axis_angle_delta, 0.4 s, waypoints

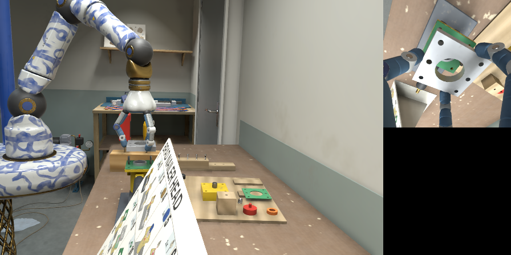R 423 -187 191, 1 -1 -100, 100 1 1, 78, tips 0 -42 146, 45 22 147, -44 22 147. Base. Camera 442 -1067 400, 14 97 -18, 99 -14 3

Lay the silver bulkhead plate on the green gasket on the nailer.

position: -0.2 -0.1 -0.5; rotation: -0.55 0.68 -0.48 0.3; gripper: 6.3; thumb: 0.0 0.5 -0.1; index: -3.8 -0.7 -1.0; middle: 3.7 -0.6 -1.0
base: 0.0 0.0 0.0
